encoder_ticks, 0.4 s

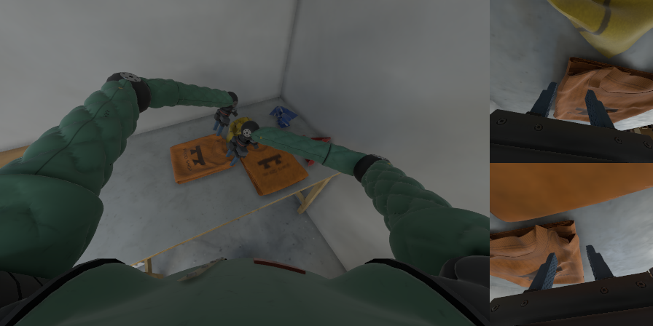R joints 53 28 -75 99 -101 68 -54, 680 79 861, -16 50 -85, -91 -41 -7, 50. L joints 85 15 -119 60 93 -91 -22, 901 174 861, -27 45 -85, -91 -41 7, 50. Torso joints 802. Base. Head 0 53. Camera 142 -1 1552, 60 0 -80, 0 -100 0
2646,2370,1198,3172,898,2817,1435,50,3011,2222,692,2727,3105,1013,1801,50,802,0,0,2048,2048,2647

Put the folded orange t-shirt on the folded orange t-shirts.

2628,2358,1181,3151,863,2791,1425,50,2978,2220,701,2703,3095,1035,1786,50,802,0,0,2048,2047,2647
